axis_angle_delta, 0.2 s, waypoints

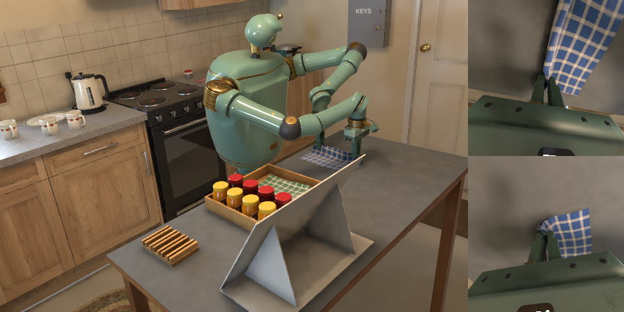R 507 63 41, 0 0 -100, -10 -99 0, 9. L 338 82 40, 1 0 -100, -10 -99 0, 9. Base. Camera 1123 -1318 716, -62 67 -40, 76 65 -9

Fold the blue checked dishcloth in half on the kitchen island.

right position: 0.1 1.2 -0.8; rotation: 0.52 -0.85 -0.05 0.2; gripper: 0.7
left position: 0.1 1.2 -0.7; rotation: 0.64 -0.64 0.43 0.1; gripper: 0.6
base: 0.0 0.0 0.0
